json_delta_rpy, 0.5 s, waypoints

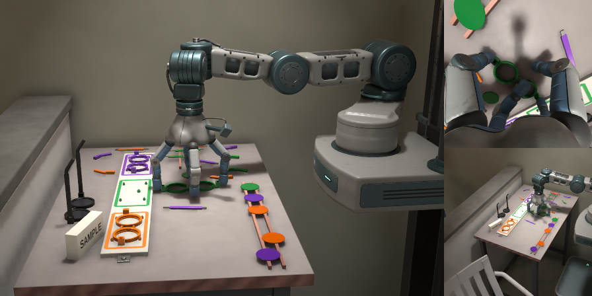R 464 -2 21, 0 0 -100, 100 7 0, 130, tips 0 -73 157, 47 0 158, 0 76 157, 16 0 130. Base. Camera 540 1222 494, -11 -94 -31, -99 12 0

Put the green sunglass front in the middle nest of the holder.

{"arm": {"position": {"x": 15.6, "y": 2.7, "z": 22.7}, "rotation": {"roll": 0.0, "pitch": 0.0, "yaw": -11.1}, "grip": 0.72, "thumb": {"thumb_x": 0.0, "thumb_y": 9.3, "thumb_z": 0.7}, "index": {"index_x": -0.1, "index_y": 0.0, "index_z": 0.1}, "middle": {"middle_x": 0.0, "middle_y": -12.9, "middle_z": 1.4}, "ring": {"ring_x": 0.2, "ring_y": 0.0, "ring_z": -0.3}}, "base": {"forward": 0.1, "left": 0.0, "turn_left": 0.0}}
